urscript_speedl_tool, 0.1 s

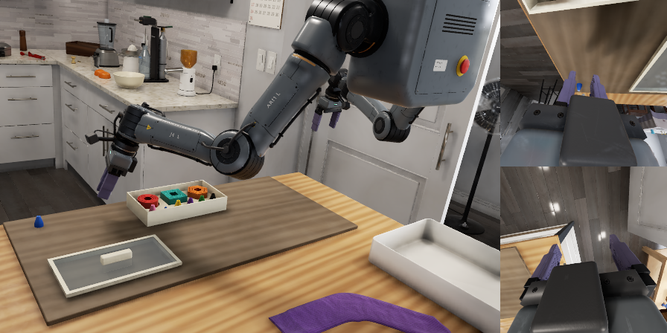R 349 424 1754, -9 98 19, 79 -5 61, 94. L -338 505 1091, -36 92 -12, 35 1 -94, 30. Base. Camera 608, 4 34 94, 99 -11 0

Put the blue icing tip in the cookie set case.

speedl(in_tool([0.000, 0.000, 0.000, 0.00, 0.00, 0.00]), a=5) # right
rq_move(0) # right
speedl(in_tool([-0.228, 0.021, 0.095, 0.10, -0.15, 0.29]), a=5) # left
rq_move(173) # left
set_base([0.000, 0.000, 0.00])
